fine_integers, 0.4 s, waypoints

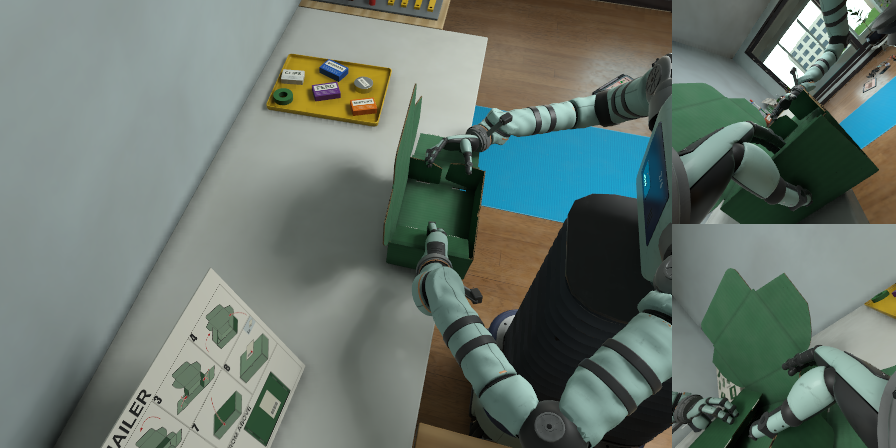R 461 -124 883, -1 100 -2, 100 1 8, 74, tips 14 -3 105, 18 84 106, 4 84 105. L 458 91 849, 8 -43 -90, -17 88 -43, 57, tips 13 -6 105, 17 -74 106, 3 -76 105. Base. Camera 485 774 1812, 15 -58 -80, -96 -27 1
46097,-12354,88289,-11738,-12890,-12499,7418,1394,-282,10524,1786,8390,10581,410,8401,10525,45778,9140,84879,-2864,30070,-6872,5665,1261,-571,10538,1741,-7376,10588,337,-7616,10519,0,0,0

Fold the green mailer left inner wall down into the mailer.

46135,-12425,88380,-11723,-12866,-12516,7953,1249,-618,10452,1784,8459,10536,372,8563,10519,46208,9357,83167,-1690,31048,-3507,5225,1253,-897,10500,1708,-7134,10609,340,-7435,10520,3,4,-3
